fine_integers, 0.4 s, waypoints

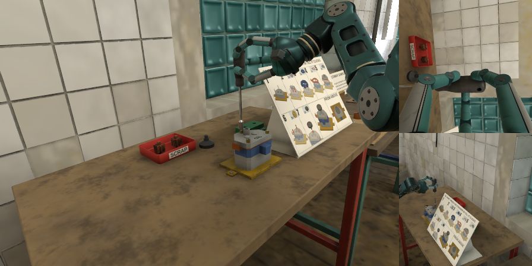R 582 -114 295, 89 45 -8, 32 -49 81, 31, tips 0 -21 150, 18 10 150, -26 15 150. Base. Camera 84 351 346, 79 -51 -34, -56 -82 -8
58197,-11365,29547,15918,13693,18766,3084,0,-2086,14995,1787,1032,14957,-2570,1484,15047,0,0,0

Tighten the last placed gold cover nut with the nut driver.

58223,-11439,29243,15917,13690,18764,1585,-200,-876,14482,-1239,575,13280,1650,-128,12145,-11,1,0
